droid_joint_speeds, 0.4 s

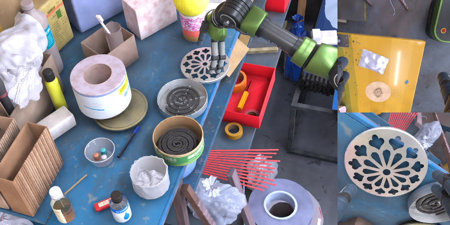R joints 13 70 39 164 67 46, 867 -397 1326, 24 16 -96, -61 79 -3, 111, tips 0 -65 145, 12 63 146, -12 63 146. L joints 0 39 37 0 -116 0, 601 220 944, 0 0 -100, -100 0 0, 126, tips 0 75 145, 12 -74 147, -12 -74 147. Torso joints 816. Camera 440 752 2527, 30 -58 -76, -94 -34 -11

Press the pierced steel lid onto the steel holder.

[0.00, 0.00, 0.00, 0.00, 0.00, 0.00, 0.00, 0.000, -0.092, -0.045, 0.000, 0.094, -0.044, 0.000, 0.095, -0.045, 0.00, 0.00, 0.00, 0.00, 0.00, 0.00, 0.00, 0.000, 0.000, 0.000, 0.000, 0.000, 0.000, 0.000, 0.000, 0.000, 0.000]
